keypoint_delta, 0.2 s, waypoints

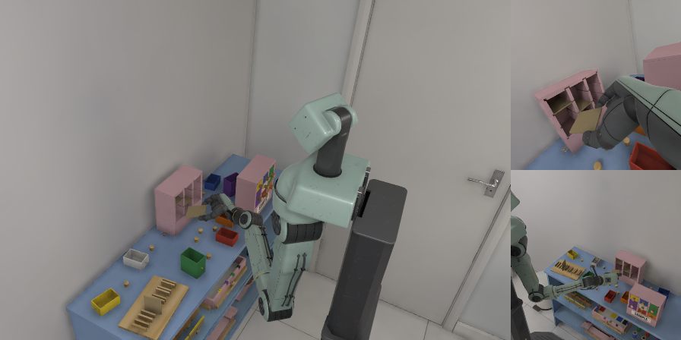R -117 1228 1453, -81 56 16, 7 -17 98, 36, tips 20 18 149, 19 94 150, 8 54 76, -14 51 68. Base. Camera 1375, 4 57 82, 100 -8 0

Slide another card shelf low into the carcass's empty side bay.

R519515519489479534498488503t501515498i502485498m500500500r500500500
